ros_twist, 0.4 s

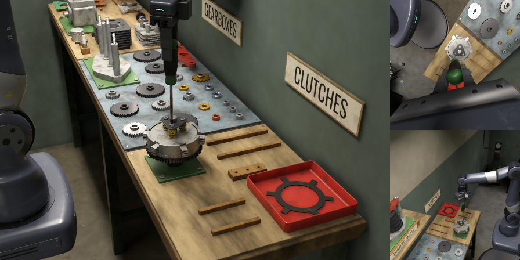R 430 83 306, -1 -1 -100, 61 79 -1, 31. Base. Camera 83 -880 715, 33 79 -51, 92 -39 0

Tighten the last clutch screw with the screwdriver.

twist: {linear: {x: 0.006, y: -0.002, z: 0.001}, angular: {x: -0.02, y: -0.04, z: -2.21}}
gripper: {position: 0.021}
cmd_vel: {linear: {x: 0.000, y: 0.000}, angular: {z: 0.000}}
